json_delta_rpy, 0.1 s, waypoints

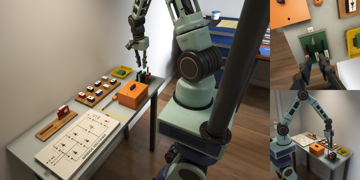R 418 -278 149, 1 -18 -98, 100 1 1, 23. Base. Camera -75 551 655, 45 -67 -59, -85 -53 -4

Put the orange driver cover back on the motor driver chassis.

{"arm": {"position": {"x": -11.3, "y": 58.1, "z": 6.5}, "rotation": {"roll": -12.1, "pitch": 0.2, "yaw": -0.2}, "grip": 0.32}, "base": {"forward": 0.4, "left": 0.1, "turn_left": 0.0}}
